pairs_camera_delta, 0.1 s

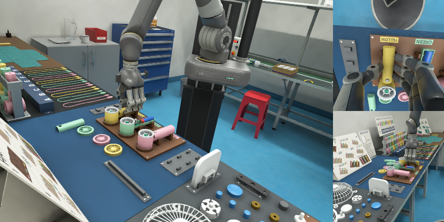R -167 -19 1037, -12 90 41, 70 37 -61, 24, tips 0 -25 175, 30 22 178, 0 22 178, -30 22 178. Base. Camera 502, 12 -90 -42

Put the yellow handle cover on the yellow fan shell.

position x=+0 y=+1 z=+0 rotation rx=+0.1 ry=+0.0 rz=-0.1 grip=+5 thumb thumb_x=+0 thumb_y=-3 thumb_z=+0 index index_x=+0 index_y=+3 index_z=+0 middle middle_x=+0 middle_y=+3 middle_z=+0 ring ring_x=+0 ring_y=+3 ring_z=+0 | base forward=+0 left=+0 turn_left=+0.0
